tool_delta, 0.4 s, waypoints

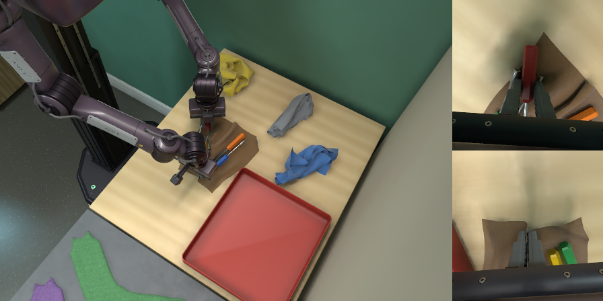R -55 1139 543, 6 99 9, -85 0 53, 3. L -37 1129 723, 0 100 1, 100 0 9, 18. Base. Camera 1957, 2 88 48, 100 -2 0

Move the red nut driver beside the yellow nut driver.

R500500500499501498498 L510499498500500500482 B500500500
